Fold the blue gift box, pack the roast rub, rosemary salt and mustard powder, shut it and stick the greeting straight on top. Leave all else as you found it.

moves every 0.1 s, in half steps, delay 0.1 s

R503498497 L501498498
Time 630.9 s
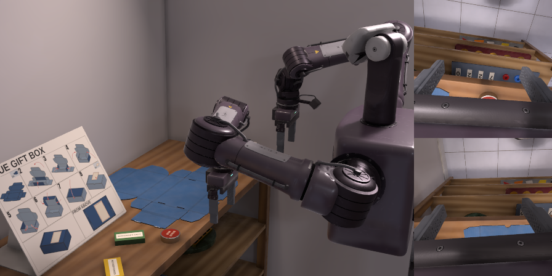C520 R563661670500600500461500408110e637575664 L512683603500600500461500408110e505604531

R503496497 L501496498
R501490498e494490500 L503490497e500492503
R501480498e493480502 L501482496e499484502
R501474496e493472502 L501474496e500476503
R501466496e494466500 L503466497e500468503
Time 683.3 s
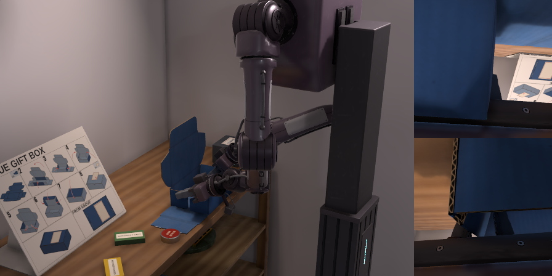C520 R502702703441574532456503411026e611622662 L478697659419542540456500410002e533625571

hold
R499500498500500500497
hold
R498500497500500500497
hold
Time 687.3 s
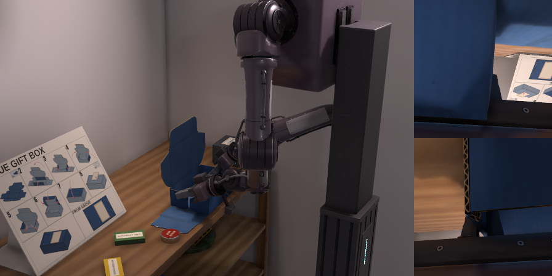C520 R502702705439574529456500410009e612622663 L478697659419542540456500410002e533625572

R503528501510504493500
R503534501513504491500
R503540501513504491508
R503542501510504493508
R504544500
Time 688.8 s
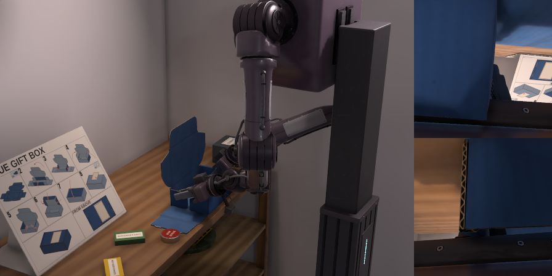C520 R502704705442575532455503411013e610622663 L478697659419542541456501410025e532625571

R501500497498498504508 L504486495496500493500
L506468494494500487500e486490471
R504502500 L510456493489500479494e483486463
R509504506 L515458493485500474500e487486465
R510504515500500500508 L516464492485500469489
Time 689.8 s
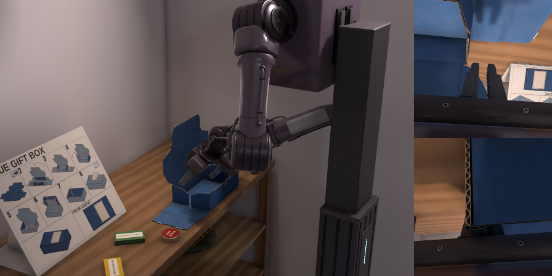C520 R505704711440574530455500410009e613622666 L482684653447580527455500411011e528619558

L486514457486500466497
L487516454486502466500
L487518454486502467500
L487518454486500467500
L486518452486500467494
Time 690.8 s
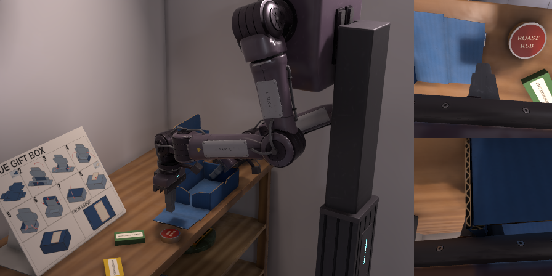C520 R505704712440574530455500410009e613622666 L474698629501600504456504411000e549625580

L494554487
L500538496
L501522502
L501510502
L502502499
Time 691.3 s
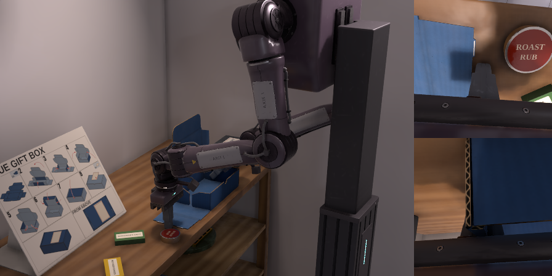C520 R505704712440574530455500410009e613622666 L473709627502600503455503411000e545625581

hold
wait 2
Le487500487
Le479500478
Le477498479
L501502502
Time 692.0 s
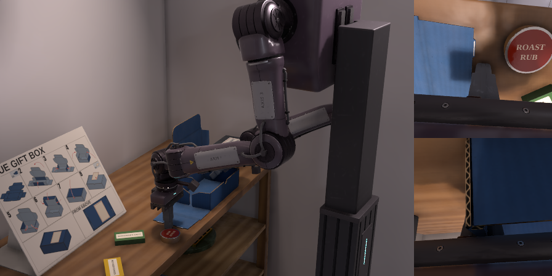C520 R505704712440574530455500410009e613622666 L473709627502600503455503411000e542625578

L499502506
L498500508
L499500513
L502498511
L504492507503500501500
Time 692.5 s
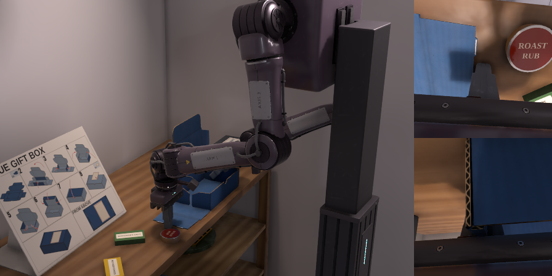C520 R505704712440574530455500410009e613622666 L473709628502600503456503410000e540625578

L502484503509500499500
L504478502517500496500e526502526
L503476505524500496500e530500535
L504474507528498499500e532500546
L508472512526498500500
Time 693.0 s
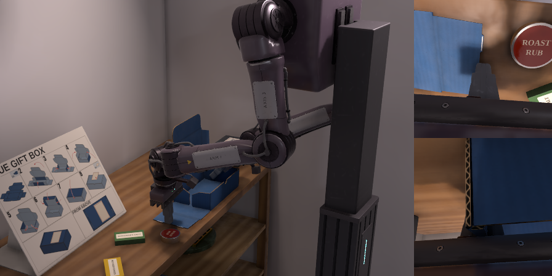C520 R505704712440574530455500410009e613622666 L473704630504599514456515412000e545626583

L513472516525496503500
L514476525522496508500e526492507
L516484535513496513500e526490467
L515492542507494515500e527488449
L516500551505494518500e522488445
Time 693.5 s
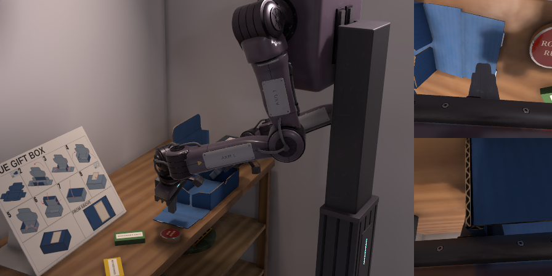C520 R505704712440574530455500410009e613622666 L476698636498594535457530415000e553624587

L511512547501494521500
L505526526499496520500
L496532505499496517500
L492530498500496514500
L491514497506496513522
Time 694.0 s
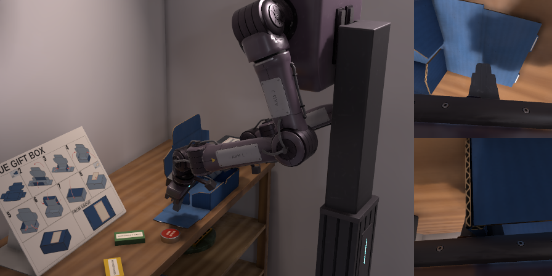C520 R505704712440574530455500410009e613622666 L477703645481592535457524413000e555622574

L488492493514496510500
L489478490521496510540
L491472497524494508540
L493472504526494507540
L497474514526494507535
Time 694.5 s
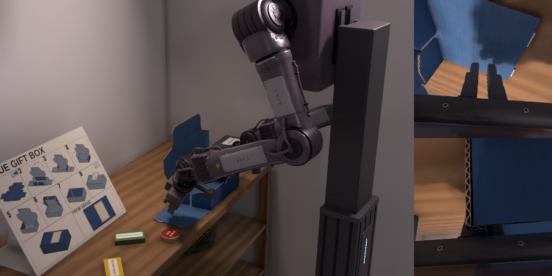C520 R505704712440574530455500410009e613622666 L474701643470583547458532415019e559620572

L502478525528492506500
L507482533528490506500
L512486540528490506500
L512490545525492505500
L516492547518494505497
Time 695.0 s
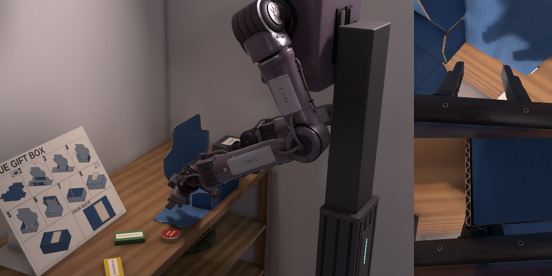C520 R505704712440574530455500410009e613622666 L475696651462567564462551423054e563618575

L520490549505498504500
L524488549492500505500e517496520
L524486549484500508500e513494506
L522488538479500509497e507496500
L513494520479500509500e497500495
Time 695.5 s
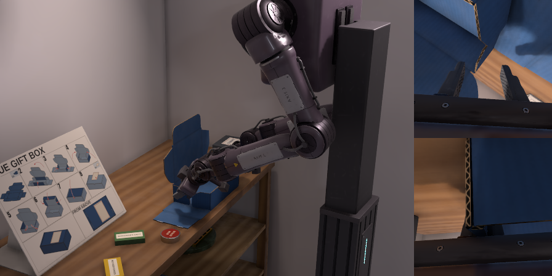C520 R505704712440574530455500410009e613622666 L480693664457564564461550423051e567618579

L508504509480500510497e491504494
L503508505482500509500
L503512501482500509497
L503514501482500509500
L503514501480500510497e493506514
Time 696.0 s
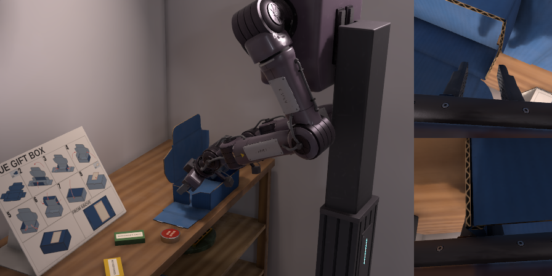C520 R505704712440574530455500410009e613622666 L482694667451571551457532415042e566618580

L501514502476498511500e479510509
L501518497474500512497e475512509
L500520496475500513500e480510517
L500520496479500511497e485510521
L500518496481500507500e483510518
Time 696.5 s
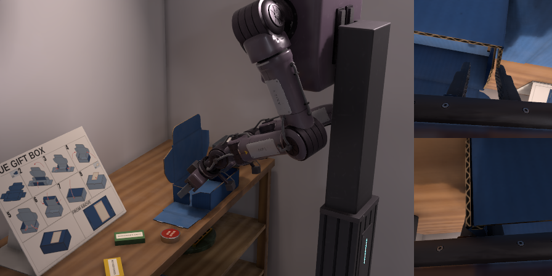C520 R505704712440574530455500410009e613622666 L481699667443574535455508411036e562621583

L500512496485500507497e484508513
Le492502505
L501500497498498501497
hold
L502500499500500500497
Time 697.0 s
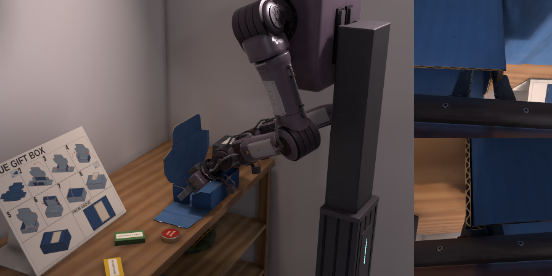C520 R505704712440574530455500410009e613622666 L481702666439574527456496411027e559622586

hold
L502498499500500500497
hold
L502500499500500500497
L502500499
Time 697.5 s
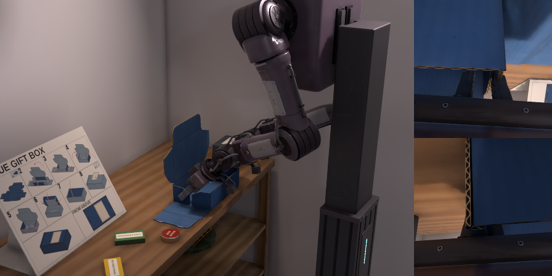C520 R505704712440574530455500410009e613622666 L481702666439574527456496411021e559622586

L502498499500500500497
hold
L502500499500500500497
hold
hold
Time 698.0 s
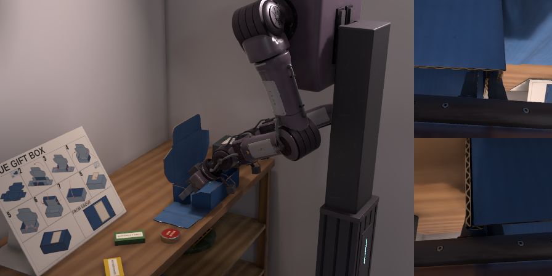C520 R505704712440574530455500410009e613622666 L481702666439574527456496411012e559622586

hold
L498498497506500498497
L498498494511500495500
L500498493516500492497
L500494496520500490500
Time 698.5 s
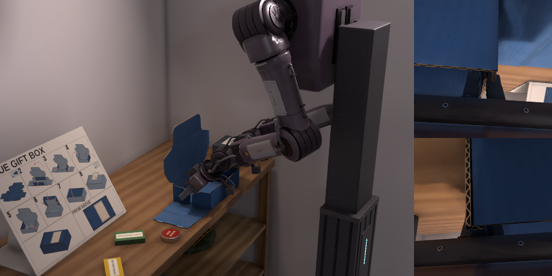C520 R505704712440574530455500410009e613622666 L481702665441574531456502410003e559622585

L500494500522500490497
L500494500521500491500
L501496502509500496497
L502496503497500502505
L501498502488500508500
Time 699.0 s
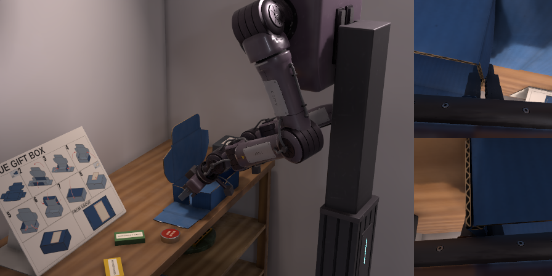C520 R505704712440574530456500410009e613622666 L481702665444574538456512411005e559621580

L502502499485500510505
L501504497488500508505
L500506496495500503505
L500510496
L500514496497498499505
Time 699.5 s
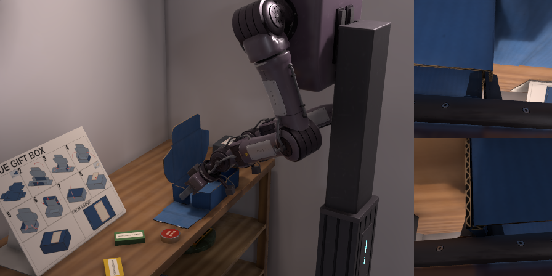C520 R505704712440574530455500411009e613622666 L481702666440574531455501411002e559622584

hold
hold
L498514494498500497500
hold
hold
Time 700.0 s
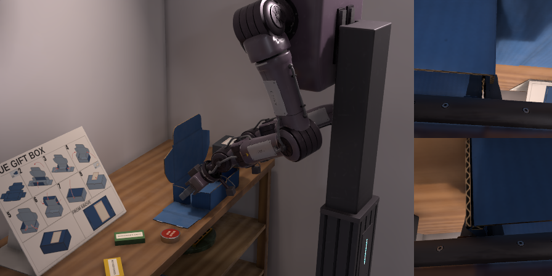C520 R505704712440574530455500411009e613622666 L481702666439573531455500411002e559622584

L501506497498500497514
L502502499
L502500499
L502498499
L502488499
L505476497499500498500
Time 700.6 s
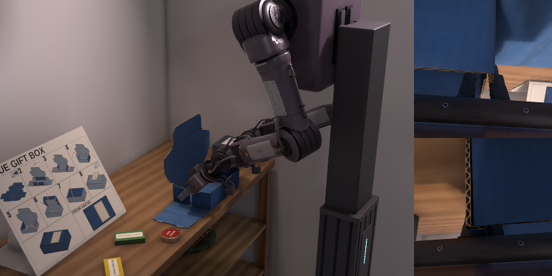C520 R505704712440574530455500411009e613622666 L481702666440574530455500411016e559622584

L510456493498500497500
L514442489495500492494
L516438480491500482500
L515442471488500474500
L503462457488500470500
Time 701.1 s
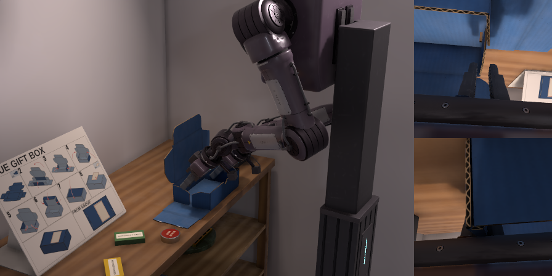C520 R505704712440574530455500411009e613622666 L483690663446579527455500411016e563620581

L490488444487500468500
L480508436486500466497
L477518434486500466500
L475522433486500466500
L475522433486500466497
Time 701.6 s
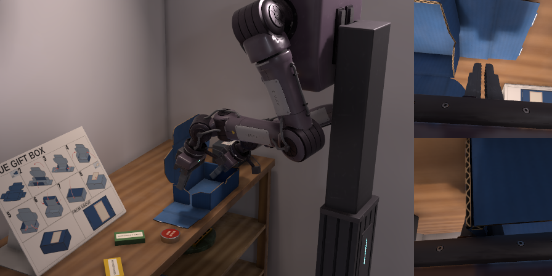C520 R505704712440574530455500411009e613622666 L480687648472595516455502411005e560621582

L475524433487502468500
L479526438489500472500
L488516463494500483500
L497504488497500495500e486504490
Le494502480
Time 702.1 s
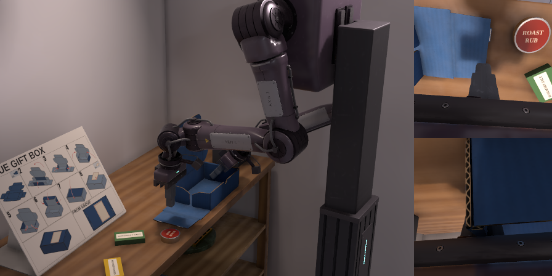C520 R505704712440574530455500410009e613622666 L474693633498600505455504411000e551624588

hold
L495516489499500498500e497500499
L488546474498500494500e493502514
L490560473498500494500e492502524
L496556483
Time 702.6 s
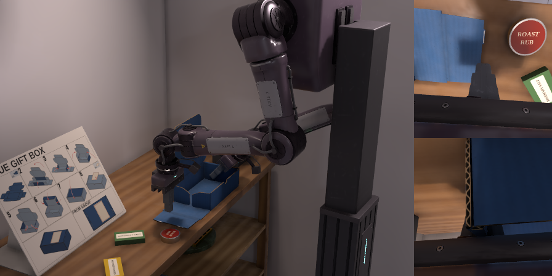C520 R505704712440574530455500410009e613622666 L472698630501600503455503411000e550625586

L498544494
L502530499
L502514499
L502504499
hold
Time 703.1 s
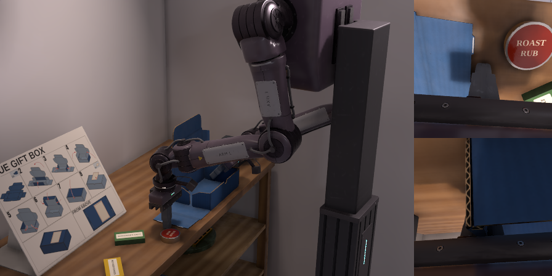C520 R505704712440574530455500410009e613622666 L472709628502600503455504411000e548625590

hold
hold
Le493502485
Le490502473
Le486502471
Le482502471
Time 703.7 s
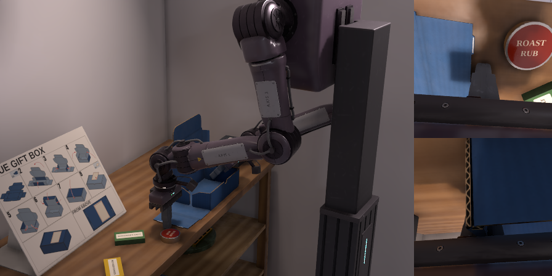C520 R505704712440574530456500410009e613622666 L472709628502600503455503411000e547625587

Le479500471
Le476500470
Le473500472
L500502500e470500472
L502502503e475500480
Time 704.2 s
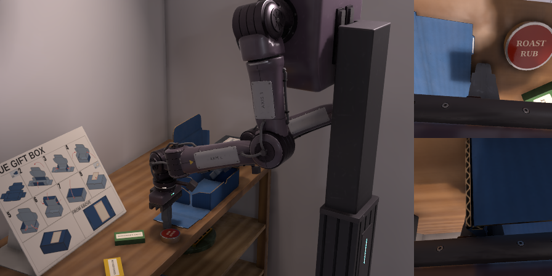C520 R505704712440574530456500410009e613622666 L472709628502600503455504411000e542626580

L504500509
L507500515
L510500515
L508496512
L506490506503500498500
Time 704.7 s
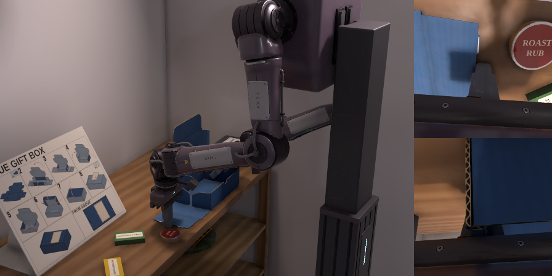C520 R505704712440574530456500410009e613622666 L472709630502600503455503411000e539626577

R502502499500500500500 L506482506512500497500
L506478506519500497500
L505474508525500498500
L508472512528500499500e534498552
L511470517529498500500e530496547
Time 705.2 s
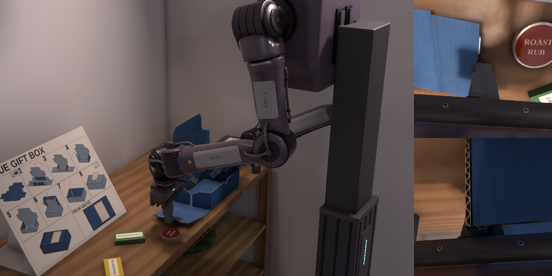C520 R505704712440574530455500410009e613622666 L473704631504599515456515412000e546626584

L514472522527496504500e528494532
L515478531520496509500e527494497
R500502496 L519486540513496513500e529490467
L519494552508496516500e528488451
L518504557503494519500
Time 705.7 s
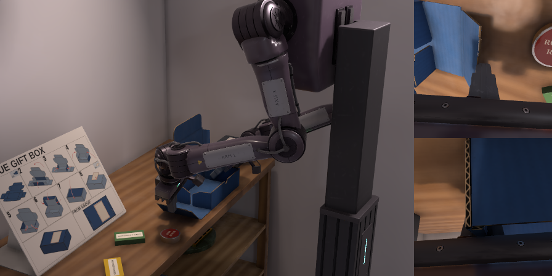C520 R505704712440574530455500410009e613622666 L476698637497594535457530415000e554624587

L511518543501494521500
L500528519500496519500
L498534508501498516500
L495544508501498513500
L497540507501498509500
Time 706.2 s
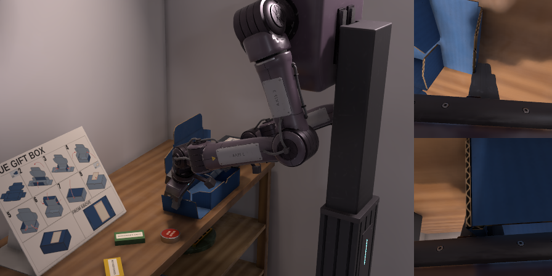C520 R506704713441574531454501411009e613622667 L477700644480591535456524413000e555621574

L494528506
hold
hold
L498486497510498505522
L492476491522496508540
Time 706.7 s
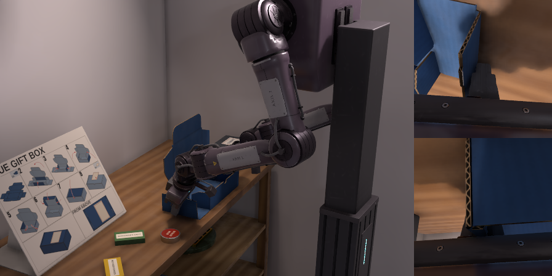C520 R505704712440574530455500411009e613623666 L476706645476591535456522413000e554622573

L490472492524494508540
L490470499524494508540
L494474509527494509540
L499476520529492508540
L504480533528492506531
